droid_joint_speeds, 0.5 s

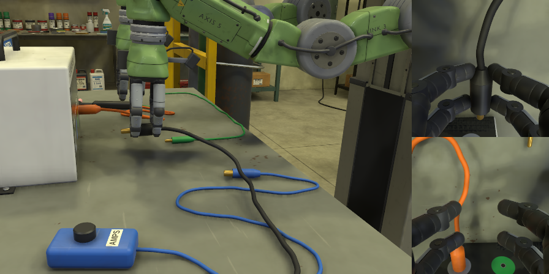R joints -10 -9 76 49 120 146 41, 528 -121 106, 7 0 -100, 0 100 0, 35, tips 18 -26 147, 18 25 146, -18 25 146, -18 -25 147. L joints -14 -5 65 56 118 150 38, 522 92 86, 5 0 -100, 7 100 0, 9, tips 19 13 145, 18 -12 145, -18 -15 146, -18 17 146. Torso joints 747. Base. Camera 607 765 293, -27 -91 -31, -96 28 3

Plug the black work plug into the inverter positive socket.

[0.00, -0.01, 0.01, 0.00, 0.00, 0.00, 0.00, 0.72, 0.000, 0.000, 0.000, 0.000, 0.000, 0.000, 0.000, 0.000, 0.000, 0.000, 0.000, 0.000, -0.02, 0.59, -0.59, -0.17, 0.27, -0.36, 0.41, 1.00, 0.000, 0.000, 0.000, 0.000, 0.000, 0.000, 0.000, 0.000, 0.000, 0.000, 0.000, 0.000, 0.000, 0.000, 0.000, 0.000]
